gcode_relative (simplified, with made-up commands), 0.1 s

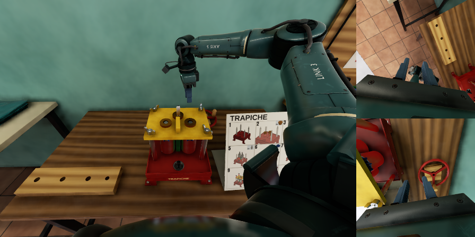R 517 -356 241, -5 -8 -100, 91 -42 -1, 34. L 334 342 355, 25 8 -96, 34 -94 1, 34. Base. Head -32 40. Camera 102 -45 544, 66 -40 -64, -53 -85 0

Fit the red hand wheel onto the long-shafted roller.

T1 G91 G1 X2.9 Y-20.1 Z-8.3 A-0.4 B0.2 C-0.9 S34.4
